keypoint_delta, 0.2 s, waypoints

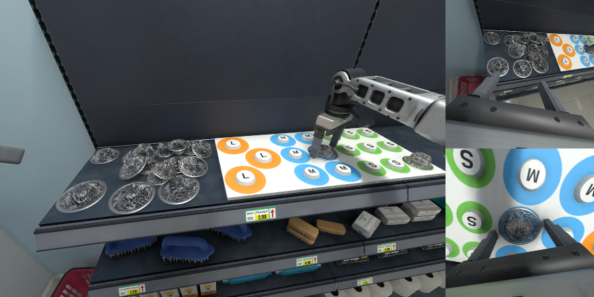R 327 322 498, 1 100 2, -84 2 -55, 97. L -306 133 196, 23 70 67, 97 -9 -23, 81. Base. Head -10 33. Camera 1371, 0 54 84, 100 0 0

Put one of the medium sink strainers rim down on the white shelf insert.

R494470496488503505492496499 L515511535501505494502502498 B500500500
